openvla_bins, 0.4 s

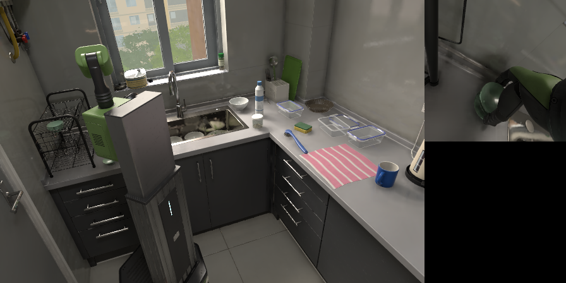R -689 -134 1980, 7 86 51, -17 -50 85, 71, tips 15 3 125, 24 90 125, 6 89 125, -10 43 56. Base. Camera 1710, -8 -86 -51

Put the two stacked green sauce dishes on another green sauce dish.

129 138 134 127 126 126 150 128 128 128 128 128 128 128 128 128 128 128 128 128 128 128
